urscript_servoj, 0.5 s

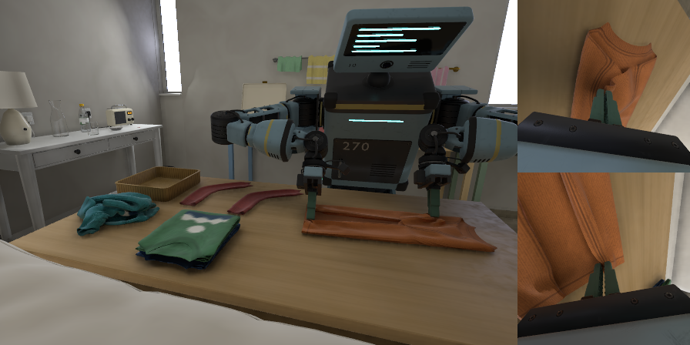R joints 116 48 -97 133 41 -81 -1, 497 -175 28, 58 2 -81, 81 2 58, 6. L joints 117 41 -95 142 51 -95 13, 413 144 36, 47 2 -88, 88 3 47, 3. Torso joints 298. Base. Camera 1237 -122 354, -93 -25 -27, -26 97 0
servoj([2.0301, 0.8414, -1.6997, 2.3173, 0.7233, -1.4217, -0.0189]) # right
rq_move(242) # right
servoj([2.0337, 0.7101, -1.6608, 2.4843, 0.8979, -1.6613, 0.2306]) # left
rq_move(249) # left
set_torso([0.298])
set_base([0.000, 0.000, 0.0000])

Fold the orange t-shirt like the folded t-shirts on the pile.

servoj([2.0907, 0.8357, -1.6888, 2.3162, 0.9406, -1.4421, -0.0532]) # right
rq_move(187) # right
servoj([2.0596, 0.7063, -1.6243, 2.4825, 1.0743, -1.6465, 0.2319]) # left
rq_move(185) # left
set_torso([0.296])
